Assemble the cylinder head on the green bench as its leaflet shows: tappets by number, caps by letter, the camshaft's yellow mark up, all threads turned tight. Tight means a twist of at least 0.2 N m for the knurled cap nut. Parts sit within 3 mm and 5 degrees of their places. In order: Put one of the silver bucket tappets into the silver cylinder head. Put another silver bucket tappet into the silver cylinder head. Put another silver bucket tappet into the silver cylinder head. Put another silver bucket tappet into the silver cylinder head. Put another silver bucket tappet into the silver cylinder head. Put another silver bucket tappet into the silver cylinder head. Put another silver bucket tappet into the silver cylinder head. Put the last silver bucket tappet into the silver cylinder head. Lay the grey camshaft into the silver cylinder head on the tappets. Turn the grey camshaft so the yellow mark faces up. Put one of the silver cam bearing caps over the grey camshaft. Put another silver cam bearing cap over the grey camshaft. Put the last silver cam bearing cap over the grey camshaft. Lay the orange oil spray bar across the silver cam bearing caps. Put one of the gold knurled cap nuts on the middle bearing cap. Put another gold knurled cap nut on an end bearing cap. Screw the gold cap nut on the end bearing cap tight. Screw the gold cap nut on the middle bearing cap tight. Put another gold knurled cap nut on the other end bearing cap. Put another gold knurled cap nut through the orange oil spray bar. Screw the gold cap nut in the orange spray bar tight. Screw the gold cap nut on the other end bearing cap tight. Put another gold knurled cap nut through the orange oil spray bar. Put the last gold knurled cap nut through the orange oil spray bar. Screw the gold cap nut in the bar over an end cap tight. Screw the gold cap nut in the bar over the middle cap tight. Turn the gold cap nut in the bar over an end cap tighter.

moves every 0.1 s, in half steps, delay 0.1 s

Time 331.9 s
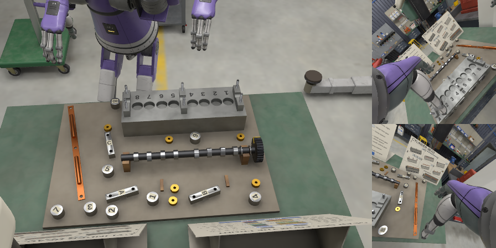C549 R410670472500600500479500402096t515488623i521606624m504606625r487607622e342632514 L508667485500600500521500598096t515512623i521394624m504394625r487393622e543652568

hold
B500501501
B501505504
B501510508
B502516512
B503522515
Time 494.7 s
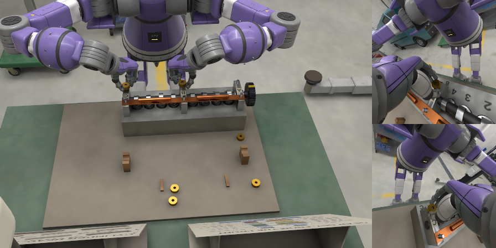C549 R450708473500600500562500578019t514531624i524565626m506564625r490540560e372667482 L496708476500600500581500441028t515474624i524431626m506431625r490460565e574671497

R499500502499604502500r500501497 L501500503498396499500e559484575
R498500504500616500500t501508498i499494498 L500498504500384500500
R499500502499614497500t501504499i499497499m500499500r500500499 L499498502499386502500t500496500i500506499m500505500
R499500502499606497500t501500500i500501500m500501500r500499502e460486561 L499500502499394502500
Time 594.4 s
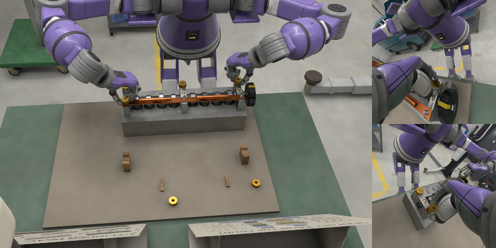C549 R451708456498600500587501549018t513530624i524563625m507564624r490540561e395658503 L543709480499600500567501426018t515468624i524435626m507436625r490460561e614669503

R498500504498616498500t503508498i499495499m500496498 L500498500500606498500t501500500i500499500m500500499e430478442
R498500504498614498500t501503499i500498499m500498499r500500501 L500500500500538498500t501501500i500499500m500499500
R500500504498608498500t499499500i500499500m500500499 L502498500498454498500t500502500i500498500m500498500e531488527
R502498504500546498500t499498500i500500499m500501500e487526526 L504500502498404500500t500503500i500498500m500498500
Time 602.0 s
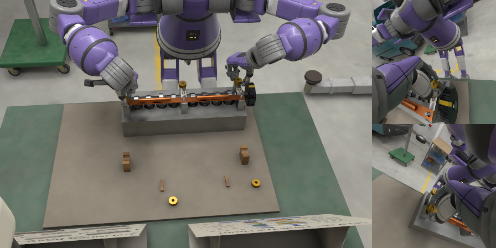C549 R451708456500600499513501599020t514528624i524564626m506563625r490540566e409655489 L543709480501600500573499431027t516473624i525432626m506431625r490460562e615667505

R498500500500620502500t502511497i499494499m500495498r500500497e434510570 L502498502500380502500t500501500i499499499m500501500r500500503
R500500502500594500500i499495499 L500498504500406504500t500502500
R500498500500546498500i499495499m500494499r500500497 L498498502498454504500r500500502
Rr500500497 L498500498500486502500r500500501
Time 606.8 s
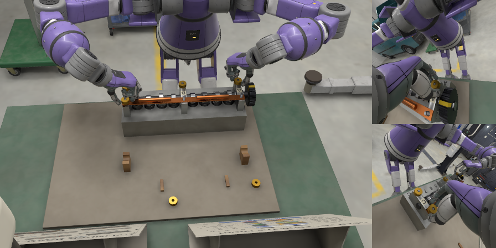C549 R451708456500600500581500559028t514526624i524569625m506568625r490540561e396663501 L543709480501600500575499434026t515473624i524432626m506432625r490460561e615667506

R502498500498384502500i500499500m500499500r500500504e562482440 L502498504500382502500t500501501i499503500m500502500r500500505
R502500500498388502500t500503501i500495500m500495500r500500502e557480452 L500498504500386502500t501497501i499507500m500505500
R500500498498392502500t500505500e555454466 L498498502498392502500m500505500
R498500500500432504500t500506500i500495500m500495500 L498498500498432504500t500495500i500501499m500506500
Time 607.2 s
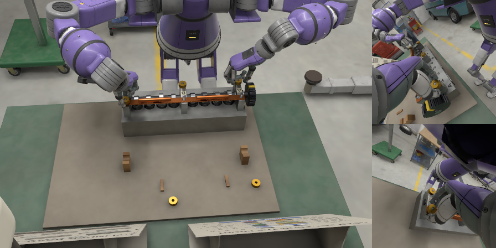C549 R451708456501600500512500599027t515525625i524568625m506567625r490540566e408659488 L543709481501600501599499510025t515473624i524433626m506433626r490460566e626666524

R498500500500510504500t500502500i500499500m500499500e502484504 L500500500498508504500t500498499i500504499m500502499
R498502498498574502500t500505498i499498499m500498499r500500499 L500500498500572502500t501494498i499506498m500503498r500500498e485516462
R496502498498606500500t501510497i499497499m500497498r500500497 L498500498500604500500t501491497i499509498m500505497r500500497
R496500500500616500500t502511497i499495499m500495498 L498500498500614500500
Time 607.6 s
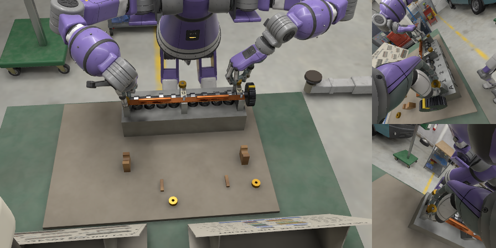C549 R451708456499600500506500600020t514529625i524565625m506564625r490540566e410654488 L543709481500600500599500516019t515469624i524435626m506435625r490460566e626667525

R498500502500616500500t502509498i499495499r500500497 L500500500500616500500t500491498i499509498m500505499r500500497e447504410
R498500502500618500500t502510498i499495499m500494498r500500497e432514576 L500500500500618500500r500500497
R498500502500618500500 L500500500500616500500m499505498
R498500502498616498500t503510498r500500497 L500500498500614500500t501494498i499506498m500504498e426490420
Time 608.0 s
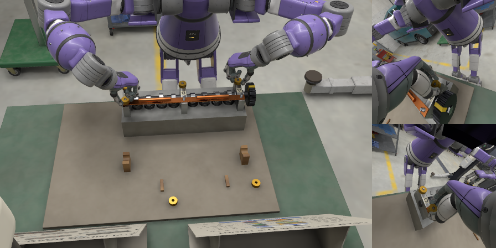C549 R451708456499600500578501563018t514530624i523564625m506564625r490540562e398657500 L543709480499600500579500438018t515469624i524436626m507436625r490460562e617668507

R500500502498620498500 L500500498500618498500t500498499i500501499m500501499r500500501
R500500502498618500500t502507498i500496499m500495498 L500500500500596498500t500501500i500499500m501499500e438488448
R500500502500614500500t500502500i500499500m500499500r500500501 L500500500500520498500t500501500i500498500m500498500
R500500502498598498500t500499500i500501500m500501500 L502500500500440498500t500502500i500498500m500498500
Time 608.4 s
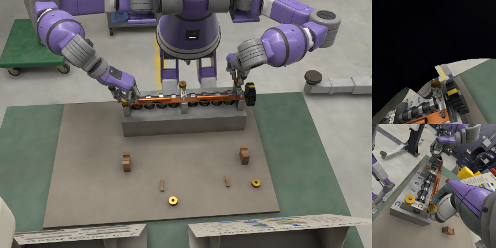C549 R451708456498600501599502485018t514531624i524564625m506564625r490540559e386663517 L542709480499600501512501401020t515470624i525435626m506435625r490460562e603667493

R500498502498532498500t500498500m500501500e491526522 L504500500500400500500t500502500i500497500m500497500e564500560
R500500500498452498500t500498500i499502500m500501500r500500501 L502500500500394500500t500503500i500497500m500497500
R500502498500402500500t500497500i500502500m500502500 L500500500500388500500
R500500498500388500500t500497500i500503500m500503500 L500500500500386500500i499498500m500499500r500500502e569500588
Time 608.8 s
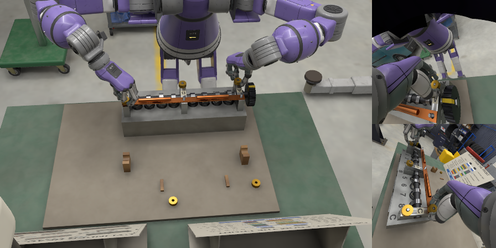C549 R451708457499600501593501462022t514529624i524566626m506566626r490540560e384667522 L543709480500600500562500421026t515472624i525432626m507432625r490460562e612667502

R502500500500384500500e543476415 L502498502498384502500t500501500i499499500r500500503
R502498500500382500500t501498500r500500502 L502498504498382502500t500501500i499500500r500500503
R502498498500414500500 L500496502498414504500t501502501
R500504498502462500500r500500503 L498500500500462504500r500500501
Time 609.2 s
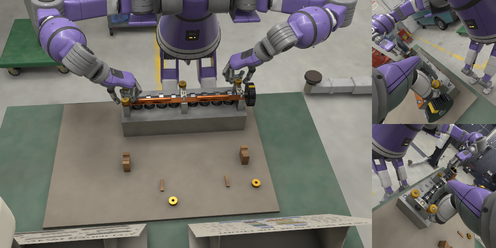C549 R451707457500600499591500542028t514526624i524568626m506569626r490540561e393663505 L543709480501600500600499492028t514474624i524430626m506431625r490460565e624666520

Rr500500503 L498498500500490502500i500501500
hold
Rr500500502
hold
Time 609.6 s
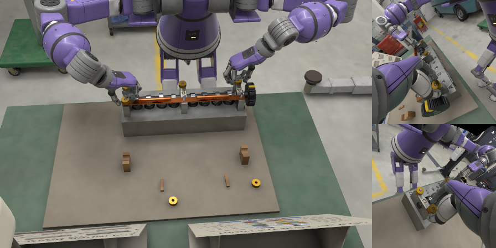C549 R451708456500600500583500556029t514525624i524569626m506569626r490540565e395663501 L543709481499600500600501508029t515475625i524431626m506431625r490460566e626666524

R500500500500488502500 L500502500500488500500t500495500i500505500m500504500
R500500500500452502500 L500502500500452500500t500494500i500506500m500505500
R500500500500418500500e546488447 L500500500500426500500t500494500i500506500m500505500
R504500498500404500500 L500500500500474500500t500499499i500502499m500501499
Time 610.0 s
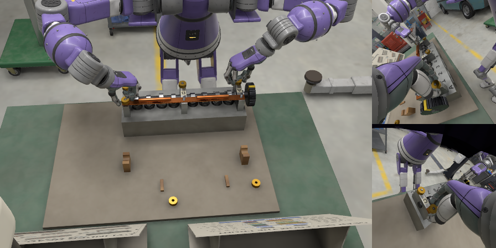C549 R451708456499600500574501568029t514525624i524569626m506569626r490540566e398662498 L543709481500600500597500523022t515471625i524435626m506434625r490460566e627666526

R502500498500400500500t501500500i500499500m500499500 L500500500500546500500t501495498i499504498m500501499
R502500498500394500500t501505500i500494500m500494500e555476456 L502500498500594500500t502491497i499506498m500504498r500500497
R502500498500388500500e555444468 L500500498500612500500t501490497i499507498e466512423
R502498500500442502500i500494500m500494500e536444489 L500500498500616500500t500490497i499508498m500505498r500500497
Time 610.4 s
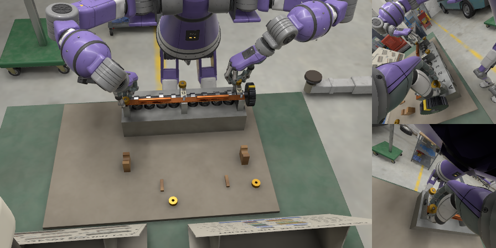C549 R451708456500600500512500599026t515526624i524567626m506568626r490540566e408660488 L543709481500600500600500506019t516469624i524435625m507435625r490460565e626667523

R500500502500530502500i500498499m500499499 L500500498502618500500r500500497
R496500500500594500500t500504499i499496499m500498499e463504529 L498500498500616500500t500492498e433500410
R496500500500614500500t501508497i499495498m500496498r500500497 L498500498500618500500r500500497
R500500500500618500500t502511497i499494499m499494498 L498500500500618498500t500496499i499503499m500502499r500500499
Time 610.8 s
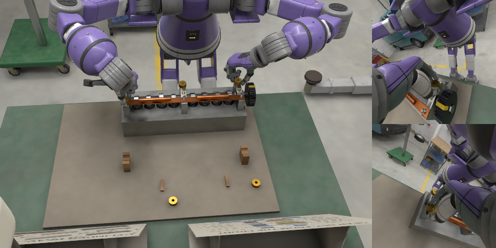C549 R451708456500600499515501599020t515529624i524564626m507564625r490540566e409654489 L543709480499600500573501431018t515468624i524435626m507435625r490460561e615669505

R500500502500620500500i499494498r500500497 L498500500500616498500t500499500i500499500m500499500r500500502e422492430
R498500500500620498500r500500497 L500498500500560498500t500500499i500498500m500498500e463472471
R498500502500616498500i499494498r500500497 L502500500500470498500t500501500i500498500m500498500
R500500502498616500500m500494498r500500497 L504500500498406500500t499502500i500498500m500497500
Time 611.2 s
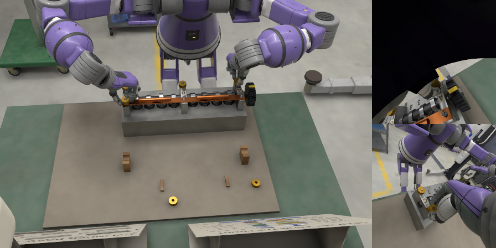C549 R451708456499600500584501555018t515530624i524563625m506564625r490540562e396657502 L542709480500600501511501401021t516470624i524434626m507434625r490460562e602667493

R500500502500618500500t501509498r500500497 L502500502500384500500i500498500
R500500502500616498500t500504499i499497499m500497499r500500499 L500500502500384500500e572502580
R500500502498610498500t500501500i500501500m500501500r500500502 L500500502500388502500t500502500i500499500r500500501
R500498502498566500500t500499500i500502500m500501500e483528537 L502500500500392502500t500503500r500500502
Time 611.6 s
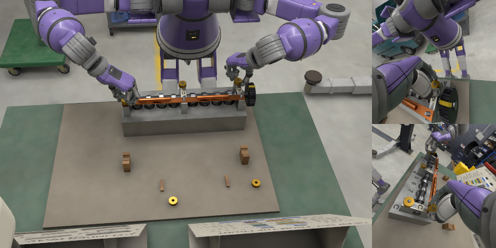C549 R451708457499600501597501475018t515530624i524563625m506564625r490540559e385664519 L543709480501600500574500433025t515471624i524431626m507431625r490460562e615667505

R500500500498488500500t501499500i500502500m500502500 L502500500500388502500r500500503
R498502498500422500500t501498500i500502500m500502500 L500500500500388502500t500497501i500506500m500503501r500500503
R500500496500396500500t500497500i500503500m500502500 L498498502498392502500m500504501e532494573
R502500498500396500500t500498500m500502500 L498498502498410502500i500506499m500504500
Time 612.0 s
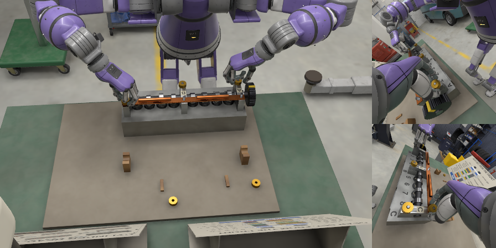C549 R451708457499600500596501472023t515528624i524566625m506567626r490540561e385666520 L543709480501600500600499504026t515473624i524432626m507432625r490460565e625667522

R502500498500398500500i500502500r500500501 L500498500500478502500t500499500i499503500
R500500498500398500500t500499500r500500503 L500500498500550502500t501495498i499504499
R500500496500394500500r500500504 L500500496500598502500t501491497i499506498m499504498r500500497e478498447
R502502498500388500500t500498500 L500500498500612502500t501489496i499508497m499505498
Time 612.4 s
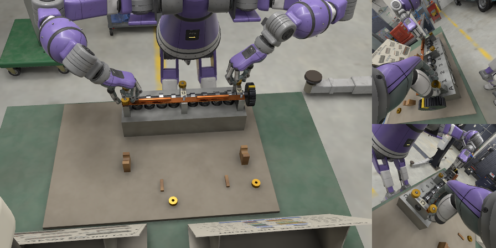C549 R451708457500600500590501543027t515527624i524569625m506569626r490540562e393662505 L543709481500600500597500523021t515470625i524435626m507435625r490460566e627667526

R502502500500384502500r500500502e568486424 L500500498500616500500t500490497r500500497
R502502500500382502500t500501500i500499500m501498499 L500500498500618500500m500504499r500500497e439500406
R500500498500382502500t500504500i500495500m501494500e561476450 L500500500500618500500
R500498498498386502500e555456466 L498500500500616500500t500492498i499507498r500500498
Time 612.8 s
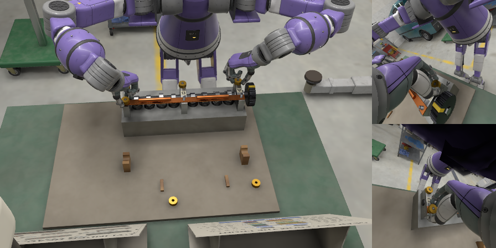C549 R451708456501600500530500595028t515525624i524569625m506568625r490540566e406660490 L543709480500600500584500446018t516468624i524435625m506436625r490460562e618667509

R500500500500448504500t500504500i500495500m500495500e532456489 L498500500500618498500t500496499i499503499m500502499r500499500
R498496500498538504500t500504501i500499500m500500499 L498498500500614498500t501500500i500499500m500499500r500500502
R496502500500600502500t500499500i499498499m500498499e461500533 L498500500500552498500t501501500i500498500r500500502
R496502500500616500500t501504499i499496499m499496499 L500500500500462498500t501501500i500498500m500498500e523498519
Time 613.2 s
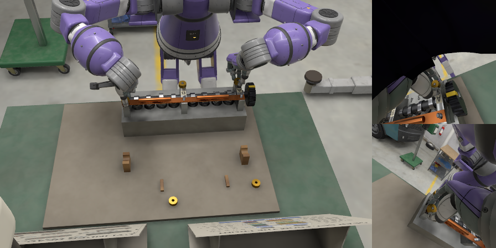C549 R451708456500600499497501600020t515529625i524565626m507564626r490540566e411653487 L543709480499600500517500401019t515469624i524435625m506435625r490459561e603667494

R500500502500616500500t502508497i499495499m499493498r500500497 L504500500500402498500t499502500i500498500m500498500
R500500500498620500500t501511497i499494499m499492498 L504500502500382500500i500498500m500498500e574498574
R498500500500618500500m500494498r500500497 L500500502500382502500
R498500500500618500500t500511497i499494498m500494498r500500497 L500498500500380502500t500501500e571498592
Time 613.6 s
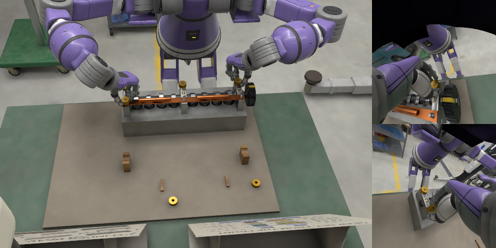C549 R451708456499600500572501570018t515529624i524563625m506563625r490540564e399656498 L543709480501600500560500420024t516471624i524432625m506433625r490459562e612667502

R498500500500618500500 L502498500500380502500t500502500m500499500r500500502
R498500502498618500500t501509498i499495499r500500498 L502498502500380502500t499500500i499501500m501500500r500500504
R498500502498612500500t501504499i500498499m500497499r500501500 L500498502500388502500t500497500i499505500m501504500e540494581
R498500500498606500500t501500500i500501500m499500500r500500502e468538567 L498500502500394502500
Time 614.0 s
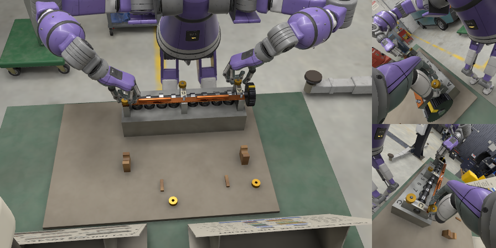C549 R451708457499600501600501493018t514530624i524562625m506563626r490540561e387662516 L543709480501600500600499492026t515472624i524431625m506432625r490459564e624667520

R498500500498568498500t501499500i500501500m500501500r500500502 L496498502498432502500i500501500m500505500
R498500500498492498500t500498500i500502500m500501500 L498500500498508502500t500501500i500502499m500501499
R500500498500426500500t500497500i500502500m500501500 L500500498500572500500t501496499i500503499m499502499r500500498
R500502496500394502500t500496500i500503500m500502499 L500500496500604500500t501493498i499504499m500503498r500500497
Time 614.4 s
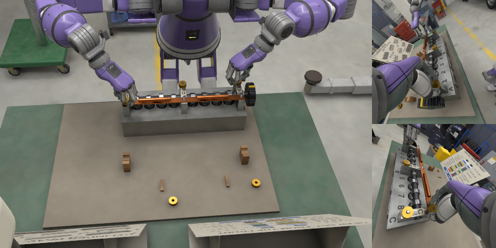C549 R451708457500600500589500454022t515529624i524565626m506566626r490540562e384667523 L543709481500600500595500532021t515470624i524434625m507435626r490459566e627666528

R500502498500386500500t500498500m500503499 L500500498500614502500i499505499
R500500500500382500500 L500500498500620502500t499493498m500504499r500500497
R502500498500382500500i500502500 L498500498500620500500t499492498i499506499r500500497
R502502498500384500500r500500502e563482412 L498500498500616498500e431500412
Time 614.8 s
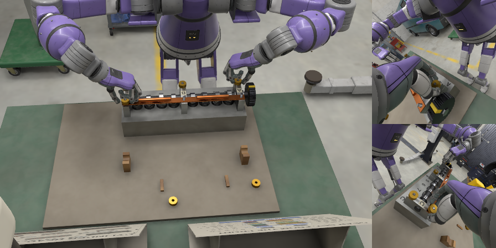C549 R451708457499600500596501530028t515525624i524568626m506569625r490540562e391662508 L543709480499600500590501456019t516469624i524435625m506435625r490459563e620668512

R502502500500382502500t500499500r500500503e568476422 L498500500500616498500t500494499i500504499m500503499e426486420
R500500500500382502500 L500500500500616498500t500498500i500501500m500501500r500500501
R500500500500384502500t500503500i500496500m501497500r500500502e562484444 L500500500500594498500t500501500i500499500m500499500e440494450
R502500498500384502500t500504500i500494500m501495500e555478458 L500500500500514498500t500501500i500498500m500498500
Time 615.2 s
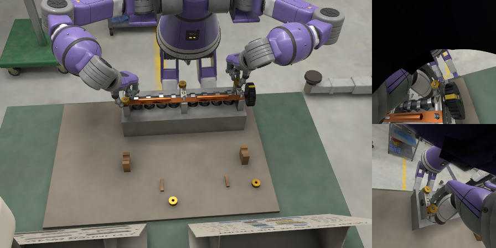C549 R451708456501600499542500591029t515525624i524569626m506569625r490540565e404659492 L542709480500600500528501404019t515469624i524435625m506435625r490459561e605667495

R502500500500404504500t500504500i500494500m500495500e543472473 L502500500500432498500t500502500i500497500m500497500
R502500502500486504500t500504500i500495500m500495500 L506500502500390500500
R500498500498568502500t500499500i499498500m500499500e477500519 L502500502498384502500
R494502500498610500500t501503499i499496499m500499499 L498502500500380500500e575500588
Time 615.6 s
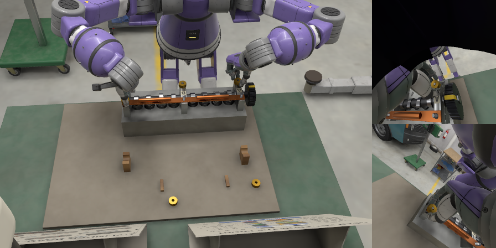C549 R452708456500600500488500599020t515528624i525564626m506564625r490540566e412655486 L543709480500600500550500413024t515471624i524432626m506432625r490459562e609667499

R496500500500616500500t502508498i499494498m500497498r500500497 L498498500500382500500r500500501
R498500500500618500500t502512497i499494498m499494498e438510562 L502498502500380502500t500502500r500500502
R500500500500606500500r500500497 L502500504498394502500t500503500m500499500r500500503
R500498500500566500500i499495498m500494498r500500497 L500498502498434504500
